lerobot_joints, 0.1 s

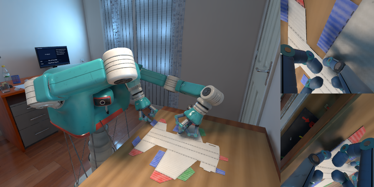R joints 118 11 -91 113 77 -80 131, 324 64 831, 46 0 -89, 89 -2 46, 5, tips 0 1 122, 19 0 91, 0 19 91, -19 0 91. L joints 78 23 -51 57 103 -104 -56, 485 55 820, -49 -32 -81, 17 88 -44, 4, tips 0 -2 122, 19 0 91, 0 -19 91, -19 0 91. Torso joints 311. Base. Camera 615 -522 1220, -48 81 -34, 87 50 -3
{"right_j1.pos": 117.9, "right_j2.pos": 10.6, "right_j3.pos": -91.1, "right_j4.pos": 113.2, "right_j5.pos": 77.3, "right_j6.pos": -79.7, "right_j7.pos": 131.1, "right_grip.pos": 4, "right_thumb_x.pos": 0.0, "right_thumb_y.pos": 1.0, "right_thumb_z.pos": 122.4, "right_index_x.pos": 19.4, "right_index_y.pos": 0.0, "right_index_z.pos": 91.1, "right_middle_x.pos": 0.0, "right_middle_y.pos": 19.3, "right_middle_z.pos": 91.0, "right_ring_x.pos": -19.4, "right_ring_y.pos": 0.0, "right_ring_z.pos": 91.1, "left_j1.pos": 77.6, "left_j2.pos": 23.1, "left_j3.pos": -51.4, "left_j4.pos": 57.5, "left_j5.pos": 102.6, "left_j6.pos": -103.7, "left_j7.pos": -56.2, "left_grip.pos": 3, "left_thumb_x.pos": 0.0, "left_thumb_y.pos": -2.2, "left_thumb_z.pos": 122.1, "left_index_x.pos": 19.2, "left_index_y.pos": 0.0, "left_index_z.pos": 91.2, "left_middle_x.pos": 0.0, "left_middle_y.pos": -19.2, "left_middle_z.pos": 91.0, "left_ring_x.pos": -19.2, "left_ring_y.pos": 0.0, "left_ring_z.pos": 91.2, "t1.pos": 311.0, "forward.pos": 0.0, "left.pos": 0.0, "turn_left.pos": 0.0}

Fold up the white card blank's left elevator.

{"right_j1.pos": 118.1, "right_j2.pos": 11.3, "right_j3.pos": -91.0, "right_j4.pos": 112.8, "right_j5.pos": 77.4, "right_j6.pos": -79.8, "right_j7.pos": 130.1, "right_grip.pos": 1, "right_thumb_x.pos": 0.0, "right_thumb_y.pos": 5.3, "right_thumb_z.pos": 119.7, "right_index_x.pos": 19.9, "right_index_y.pos": 0.0, "right_index_z.pos": 90.8, "right_middle_x.pos": 0.0, "right_middle_y.pos": 19.8, "right_middle_z.pos": 91.1, "right_ring_x.pos": -19.9, "right_ring_y.pos": 0.0, "right_ring_z.pos": 90.8, "left_j1.pos": 77.2, "left_j2.pos": 23.0, "left_j3.pos": -51.8, "left_j4.pos": 57.3, "left_j5.pos": 102.2, "left_j6.pos": -103.6, "left_j7.pos": -56.3, "left_grip.pos": 20, "left_thumb_x.pos": 0.0, "left_thumb_y.pos": 19.0, "left_thumb_z.pos": 130.2, "left_index_x.pos": 19.4, "left_index_y.pos": 0.0, "left_index_z.pos": 91.3, "left_middle_x.pos": 0.0, "left_middle_y.pos": -19.2, "left_middle_z.pos": 91.4, "left_ring_x.pos": -19.4, "left_ring_y.pos": 0.0, "left_ring_z.pos": 91.3, "t1.pos": 310.6, "forward.pos": 0.1, "left.pos": 0.0, "turn_left.pos": 0.0}
